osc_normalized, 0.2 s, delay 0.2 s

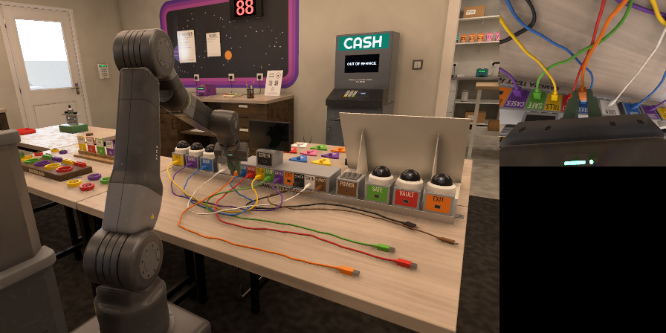R 629 123 86, 46 20 -87, -39 92 1, 14. Base. Camera -304 -561 453, 80 53 -29, 55 -84 -3

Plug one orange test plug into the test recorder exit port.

[0.030, -0.333, -0.012, 0.004, -0.010, -0.204, 1.00, 0.000, 0.000, 0.000]
